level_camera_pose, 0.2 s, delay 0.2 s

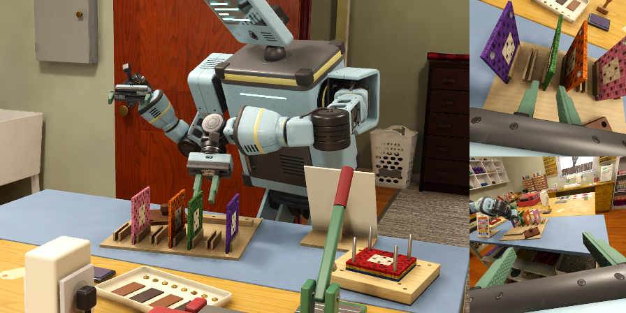R -353 288 2268, 3 17 -99, -100 -1 -3, 110. L -68 449 1643, -13 72 -68, -98 2 21, 30. Base. Camera 548, 0 20 98, 100 -2 0
R412572817503517401400499497110 L483612661487572432402502521030 B500500500

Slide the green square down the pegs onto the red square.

L481618652486572432402502521030
